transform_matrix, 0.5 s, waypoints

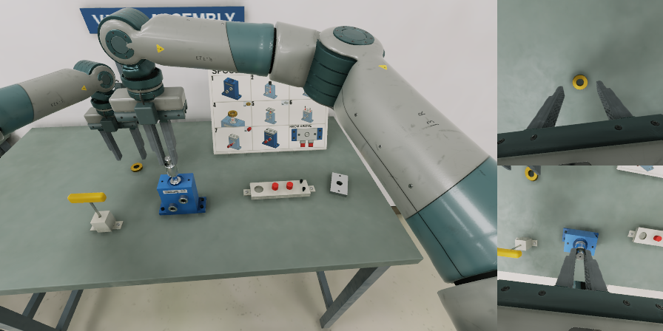R 566 141 193, 0 0 -100, -3 -100 0, 17. L 747 316 61, 0 0 -100, -2 -100 0, 68. Camera 140 -6 558, 72 -7 -69, -10 -99 0
right matrix: 1.000 -0.025 -0.001 0.566 -0.025 -1.000 0.000 0.141 -0.001 0.000 -1.000 0.193; gripper: 0.017
left matrix: 1.000 -0.024 0.001 0.747 -0.024 -1.000 -0.001 0.316 0.001 0.001 -1.000 0.061; gripper: 0.068

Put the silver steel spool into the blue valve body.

right matrix: 1.000 -0.025 0.000 0.565 -0.025 -1.000 0.001 0.141 0.000 -0.001 -1.000 0.180; gripper: 0.010
left matrix: 1.000 -0.024 0.001 0.746 -0.024 -1.000 0.000 0.317 0.001 0.000 -1.000 0.061
